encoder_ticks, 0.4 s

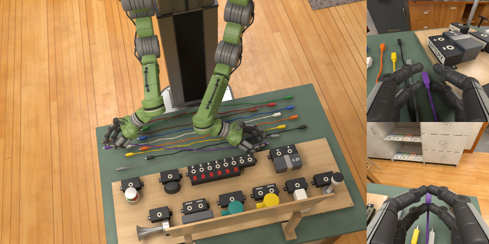R joints 4 -33 64 71 95 104 -51, 449 -420 96, 14 -80 -59, -98 -18 0, 0, tips 18 -7 146, 18 6 147, -18 8 147, -18 -7 147. L joints -32 9 26 49 74 121 -31, 546 167 27, 33 85 -41, 93 -36 0, 15, tips 18 16 146, 18 -16 147, -18 -17 147, -18 16 147. Torso joints 695. Base. Camera 1219 -164 1496, -49 3 -87, 19 98 -8
2090,1676,2772,2859,3131,3234,1472,0,18,-7,146,18,6,147,-18,8,147,-18,-7,147,1678,2156,2342,2600,2888,3426,1696,15,18,16,146,18,-16,147,-18,-17,147,-18,16,147,695,0,0,2048

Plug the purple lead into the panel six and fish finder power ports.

2090,1678,2772,2857,3131,3234,1471,0,18,-4,145,18,3,145,-18,2,144,-18,-1,144,1679,2157,2341,2599,2893,3426,1697,3,18,10,147,18,-8,147,-18,-9,147,-18,9,147,695,0,0,2048
